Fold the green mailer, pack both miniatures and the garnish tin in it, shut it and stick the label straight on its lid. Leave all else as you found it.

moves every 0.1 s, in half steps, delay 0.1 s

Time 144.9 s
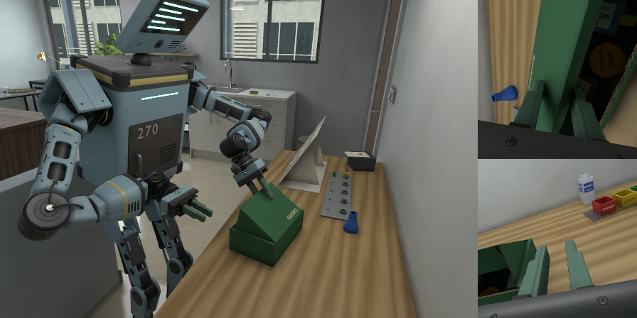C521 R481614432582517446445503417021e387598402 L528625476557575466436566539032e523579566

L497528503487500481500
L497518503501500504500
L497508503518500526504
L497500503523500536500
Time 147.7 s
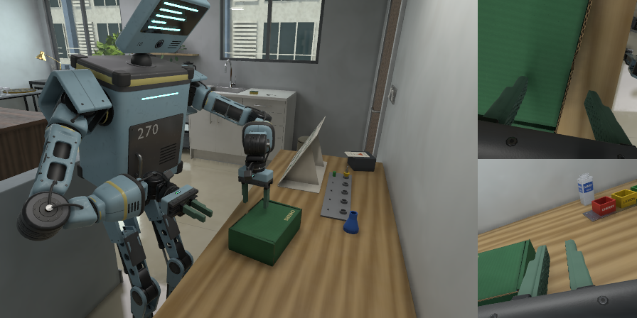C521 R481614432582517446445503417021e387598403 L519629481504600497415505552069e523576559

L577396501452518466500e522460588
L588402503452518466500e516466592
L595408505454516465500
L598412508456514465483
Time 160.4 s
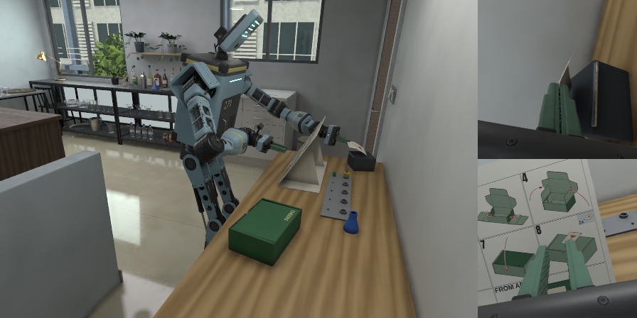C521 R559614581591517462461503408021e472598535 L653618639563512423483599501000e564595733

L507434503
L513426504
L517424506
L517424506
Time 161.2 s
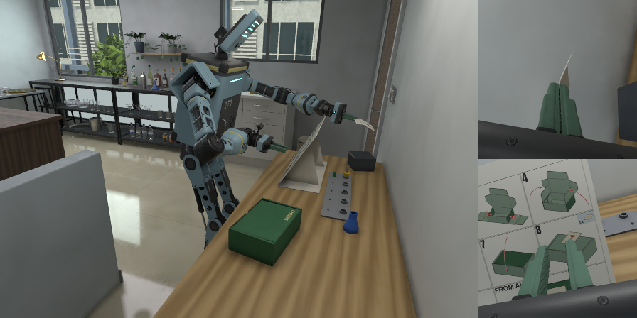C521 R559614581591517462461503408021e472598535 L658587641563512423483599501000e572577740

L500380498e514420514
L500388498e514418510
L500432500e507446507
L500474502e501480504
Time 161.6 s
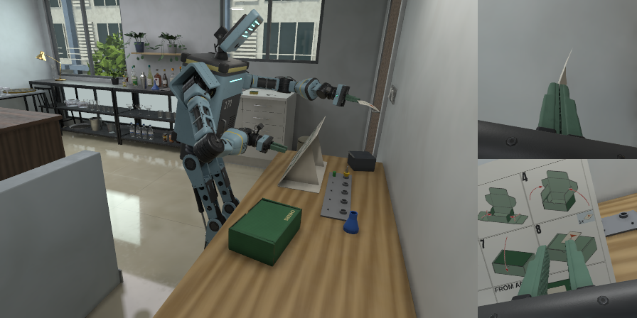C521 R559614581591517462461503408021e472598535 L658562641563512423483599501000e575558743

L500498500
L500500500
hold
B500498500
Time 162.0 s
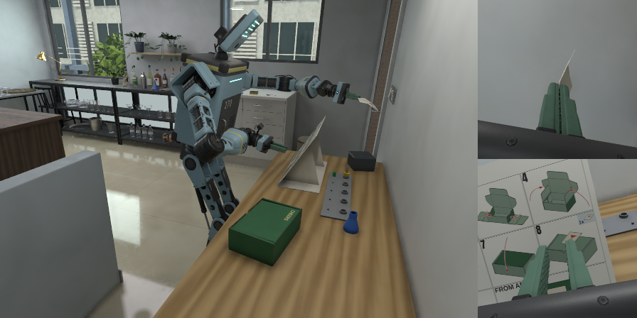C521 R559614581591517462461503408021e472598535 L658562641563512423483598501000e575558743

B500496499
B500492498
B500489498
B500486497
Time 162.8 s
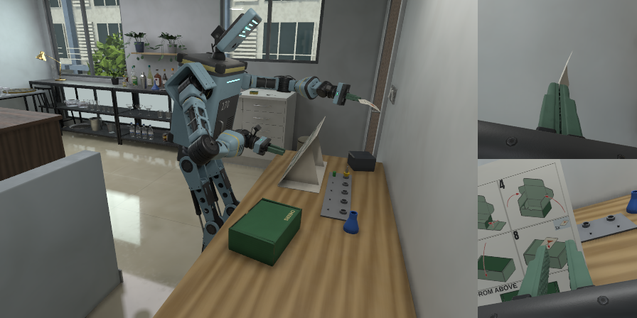C521 R554614570590517461460503408021e467598524 L654562628562512422483598501000e573558731

B500473494
B500471494
B500468493
B500466493
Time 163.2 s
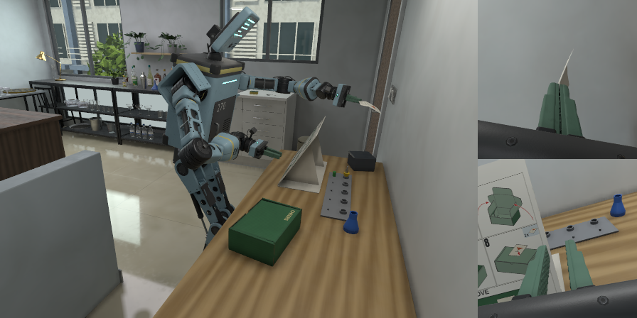C521 R549614558590517460459503409021e462598516 L650562615561512421483599501000e570558721

B500465493
B500464493
B500463492
B500462492
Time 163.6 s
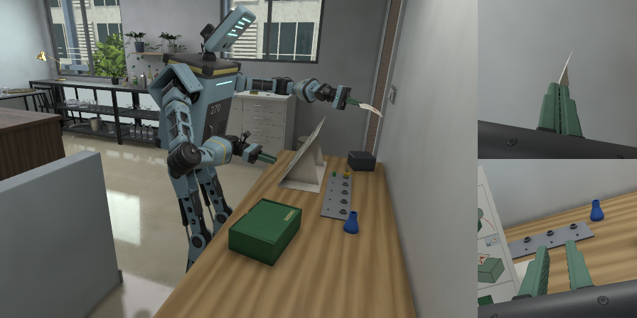C521 R540614540589517457456503410021e451598498 L642562594559512420483599502000e565558700

B499461492
B499460491
B500460491
B500460492
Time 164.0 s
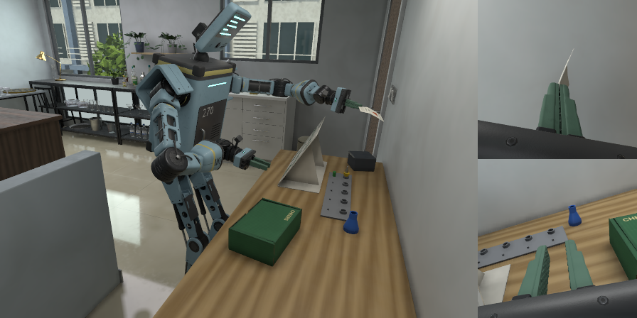C521 R530614522588517455454503411021e440598483 L634562574557512418483599502000e560558682

B500460492
B500461492
B500462492
B500463492
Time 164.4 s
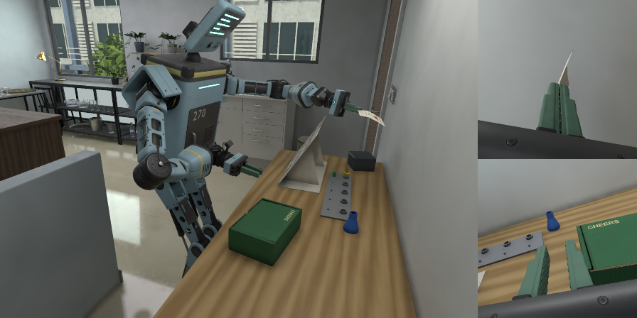C521 R521614505587517453452503412021e430598468 L626562554555512417483599503000e555558664

B500464492
B500465493
B500467493
B500469493
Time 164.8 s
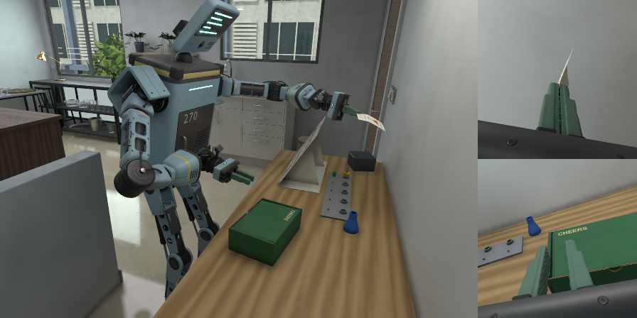C521 R513614489586517451450503414021e421598455 L619562536553512416483599503000e549558648

B500471494
B500473495
B500476495
B500478495
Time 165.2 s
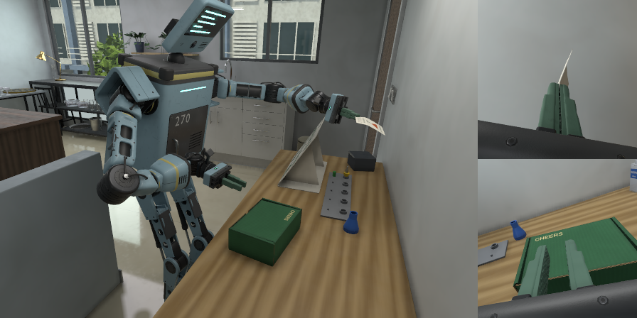C521 R506614479585517450449503414021e415598447 L613562524552512415483599503000e546558638

B500481496
B500484497
B500487497
B500490498
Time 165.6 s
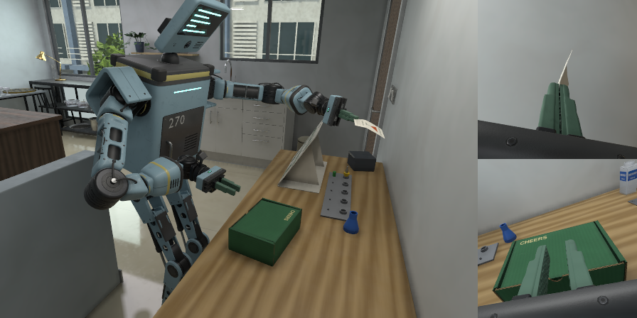C521 R501614471584517449448503415021e408598438 L608562515551512415483599503000e542558628

B500493498
B500496499
hold
hold
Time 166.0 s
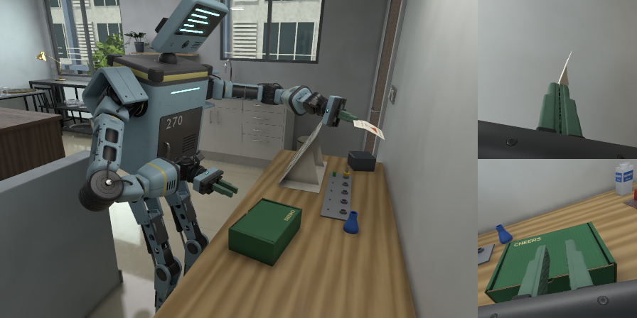C521 R500614469584517448447503415021e407598437 L607562512550512414483599503000e541558626

R517496495493484519500 L465524484500506500500
R536494487486468536500 L428548466500510500500
R541490478484462543500 L413558456500512500500
R541492477484462543500 L413556458499512498500
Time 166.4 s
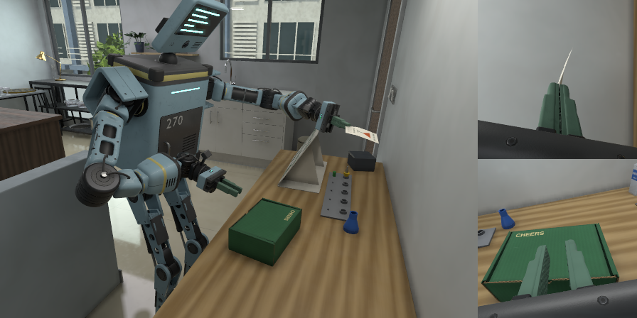C521 R506613466587532462465487407021e407588430 L595570507545512412483598505000e540568625

R541488477486462542500 L411558459499512498500
R538488475487462544500 L410560459500512500500
R538488473487462544500e524414476 L407558458497512499500
R538490473487462544497 L407560458497510499500
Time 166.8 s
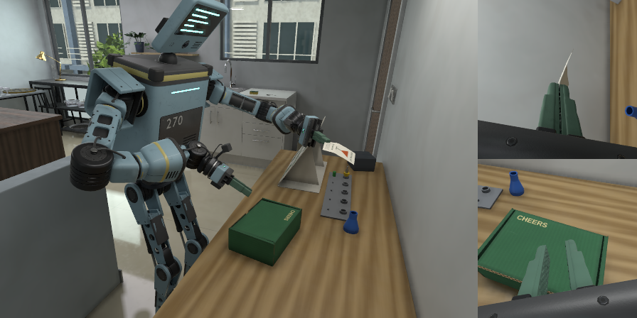C521 R514610461581556481498470404021e410571424 L576583498537511408485599506000e535583622

R536490474487462544500 L407562458500510500500
R535488476487460544493 L407558458499510498500
R533490477489460543500 L407560458499510498500
R534492481491462545496 L405560457500508500500
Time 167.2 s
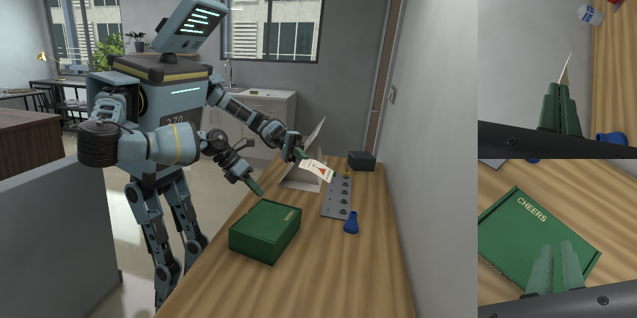C521 R521608456566575494531466411011e417559423 L558594489531511406486599506000e529595617

R531496484491462545500 L407558458500508500500
R530496488491460545495 L405560459499508498500
R527502493493460544500 L408560460499508498500
R527502500495460544500 L408558460500508500500
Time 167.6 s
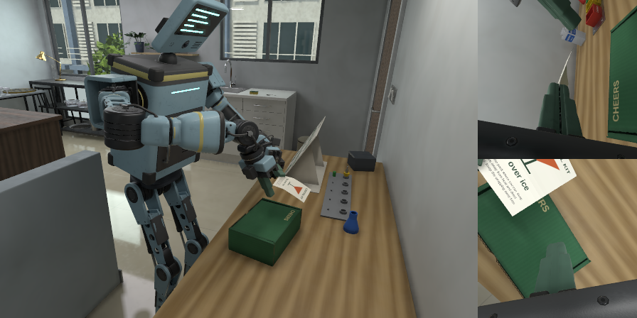C521 R529607453534594505568480429000e437549430 L535609479525510404488599507000e515611608

R525506505495460544500 L410558459500508500500
R522508510496462541500 L415554462497508499500
R513506507498476526500 L447534477498506501500
L481510493
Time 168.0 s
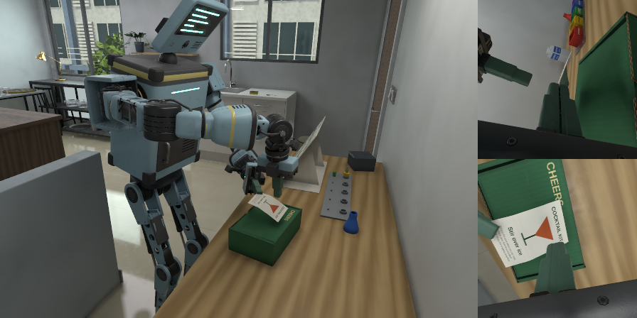C521 R533608455506599509586499449000e452549440 L519619472520509402488599507000e504618602

R499500498500500500500
R499502498
hold
R500504500 L502502499
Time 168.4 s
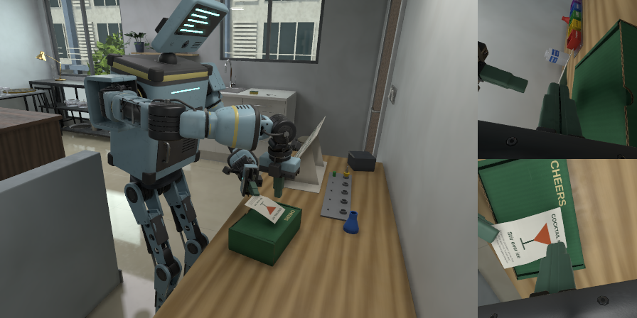C521 R533608455505599509586500450000e454549443 L518619472519509402488599507000e503619602

R494522500 L499512490
R488544502 L496526480
R492552501 L494536487
R497548499 L494538502
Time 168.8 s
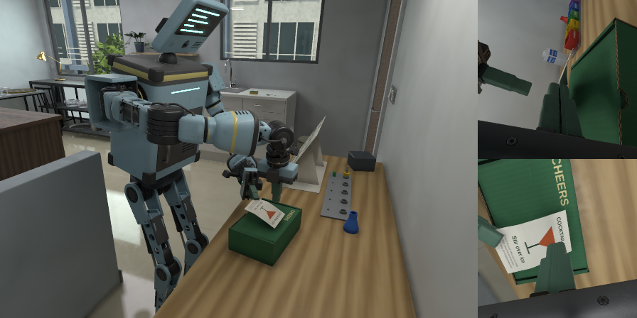C521 R532616455505600509586500449000e453553442 L518624469519509402488599507000e500620599

R501542502 L497534509
R501538502e504512505 L498528507
R500534500 L497522503
R499528498 L499520503
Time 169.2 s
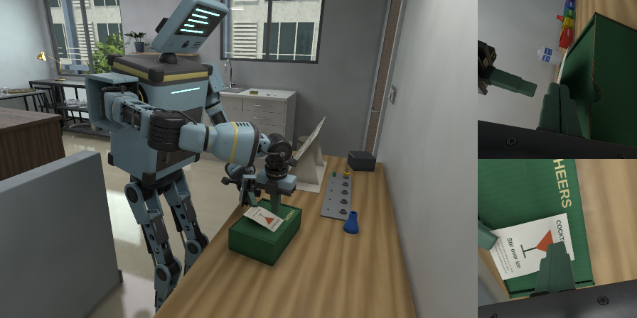C521 R532623455505600509586500449000e454556442 L517630471519509402488599507000e497622600

L499512503
R500504500
hold
hold
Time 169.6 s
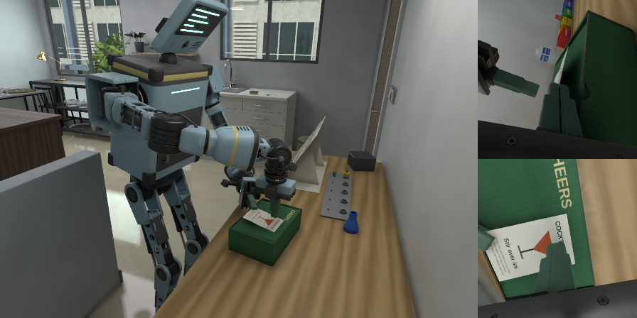C521 R532626455505600509586500449000e454557443 L517632471519509402488599507000e495623600

hold
hold
R499520503 L499500498500498500500
R495542504 L499500496500496500500
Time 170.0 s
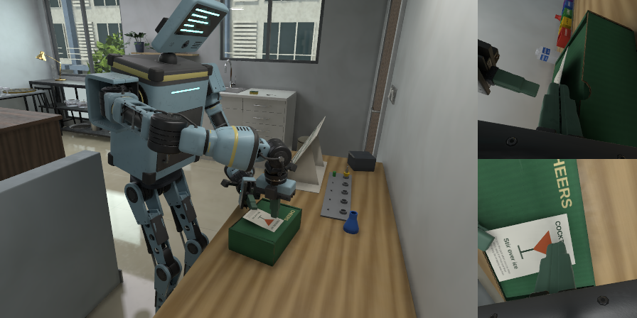C521 R532628455505600509586500449000e454558443 L517632471520509402488599507000e495623600

R495546504 L499502496
R500534500
R500520500
L498500501500500500500
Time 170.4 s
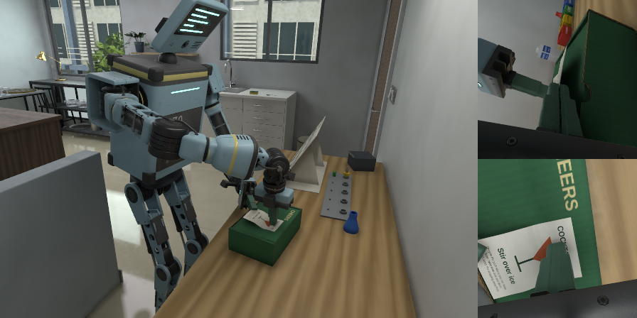C521 R531634455505599509586500449000e454562444 L517632470521509403488599507000e494624599

hold
L498498501
L498490501
L494480502500500500523
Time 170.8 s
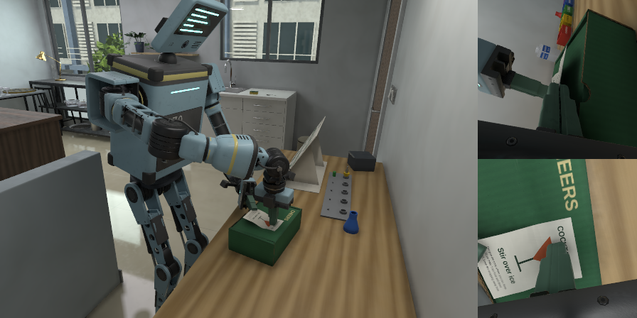C521 R531634455505600508586500449000e454562444 L517632470521510403488599507000e494623599

L478482511
L461486523
L457496528
R502510499 L463492529
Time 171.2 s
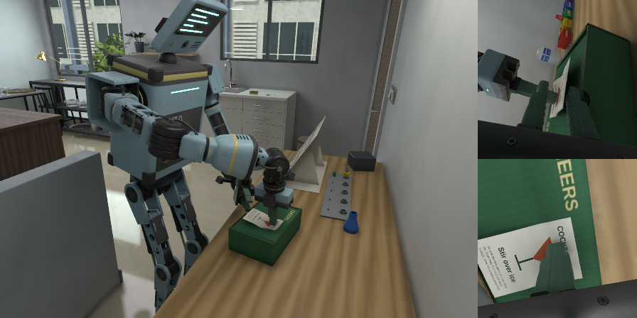C521 R531634455505600508586500449000e454562444 L511629474521510403488599507023e492625602

R502488499 L487486540
R496466501 L516478556
R473466515e475472474 L533466571
R451492530 L536458581
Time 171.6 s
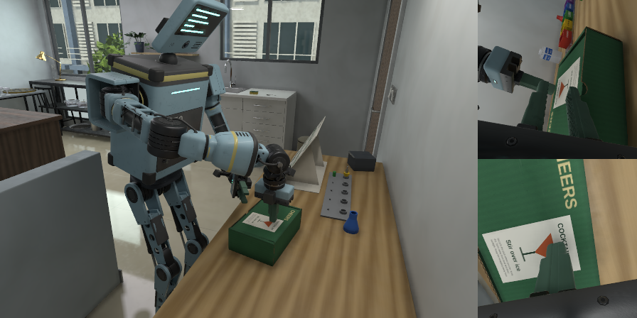C521 R529629456505600508586500449000e452558441 L511625486521510403488599507023e494625615

R457526524 L534454575
R480546510 L532458561
R497536503 L521474533
L507492510
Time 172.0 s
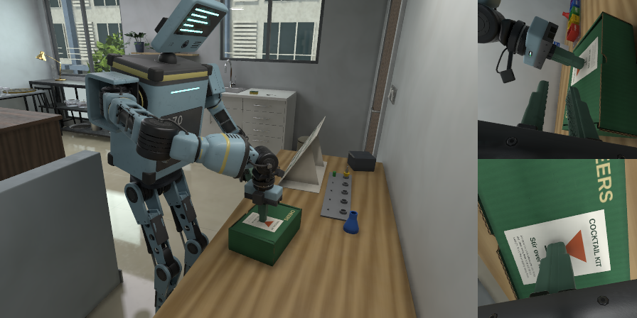C521 R523634460505600508586500449000e448560439 L517616499521510403488599507023e502619628

hold
R500508500
R500488500
R495466504
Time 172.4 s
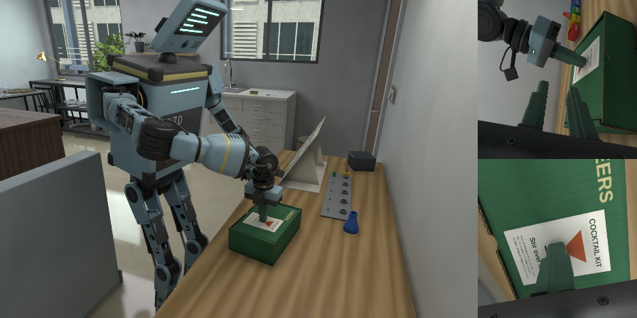C521 R523634460505600508586500449000e448560438 L517616499521510403487599507023e502619628

R472464517 L500498500
R448490529e469484474
R457526524
R483544512
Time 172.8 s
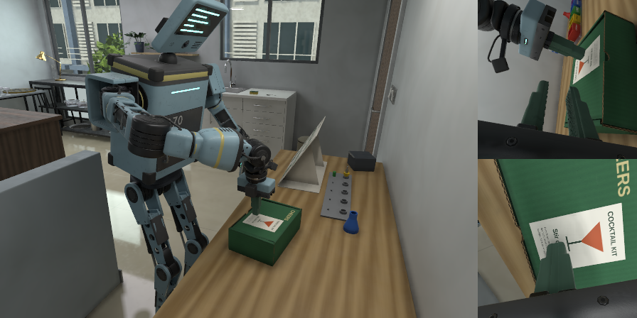C521 R516630464505600508586500449000e444557435 L517616499521510403488599507023e502619628

R497534503
R500514500
hold
hold
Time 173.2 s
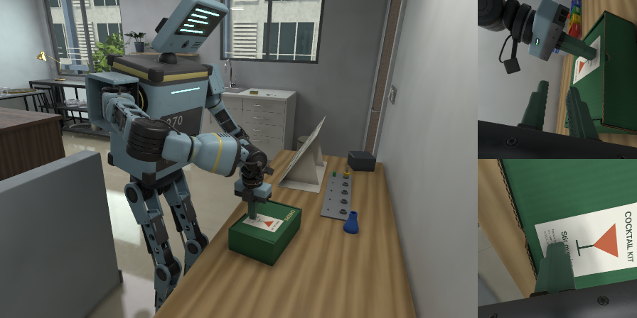C521 R515634464505600508586499449000e443559435 L517616499521510403488599507023e502619628

hold
hold
hold
L502502499
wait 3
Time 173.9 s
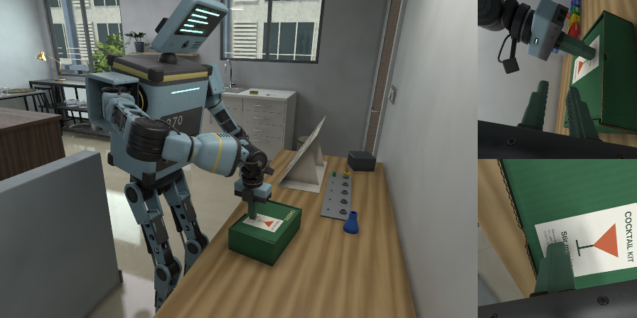C521 R515634464505600508586500449000e443559435 L517616499521510403488599507023e502619628

R500478500
R497446497501500502530
R488426483
R473430467
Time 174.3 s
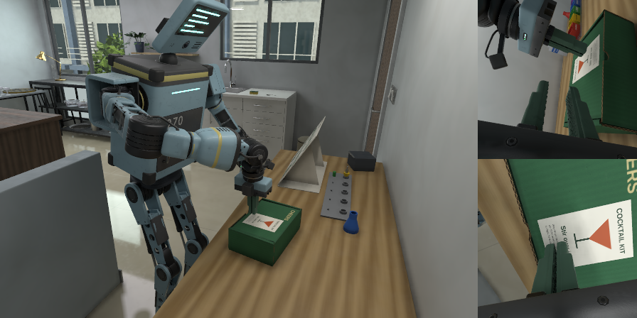C521 R515627464505600508586500449009e442557434 L518616499521510403488599507023e502619628

R468434458502500499500e454462473
R467436456e455462477
R468436458
R468440460
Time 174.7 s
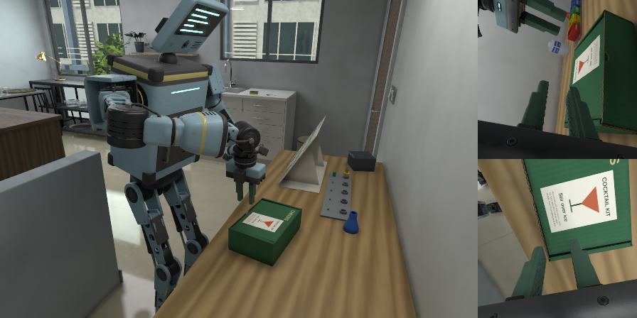C521 R508613455505599509586500449030e433549428 L517616499521510403488599507023e502619628

R480464475
R493488492
hold
L502500499
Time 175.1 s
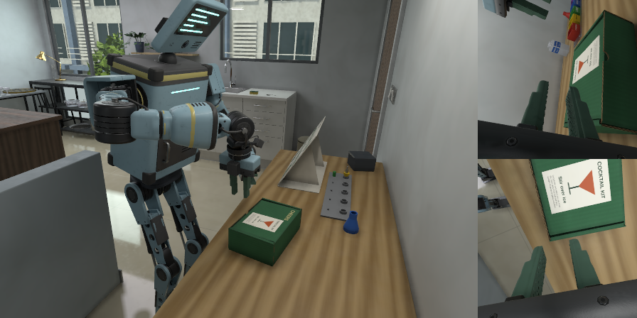C521 R504606451505599509586500449030e428546426 L517616499521510403488599507023e502619628

hold
hold
hold
R500504500
hold
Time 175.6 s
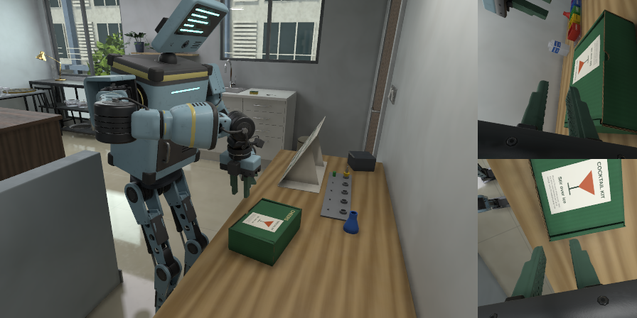C521 R504606451505599509586500449030e428546426 L517616499521510403488599507023e502619628

hold
hold
hold
hold
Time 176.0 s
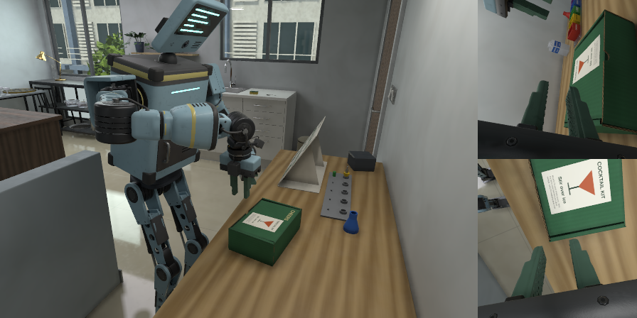C521 R504606451505599509586500449030e428546426 L518616499521510403488599507023e502619628

hold
hold
hold
hold
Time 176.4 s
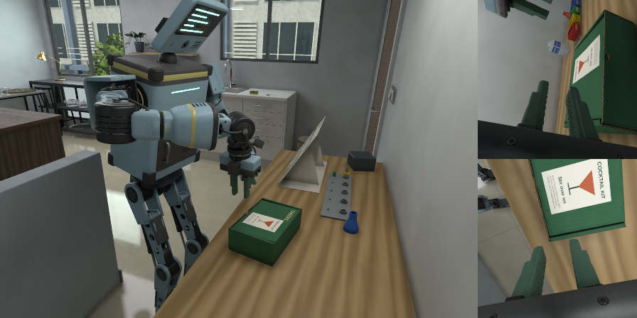C521 R504606451505599509586500449030e428546426 L518616499521510403488599507023e502619628

hold
hold
hold
hold
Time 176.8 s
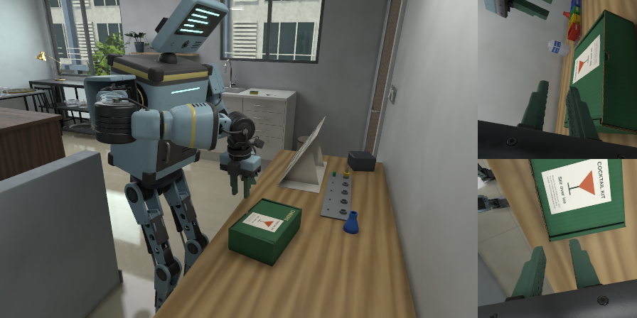C521 R504606451505599509586500449030e428546426 L518616499521510403488599507023e502619628

done
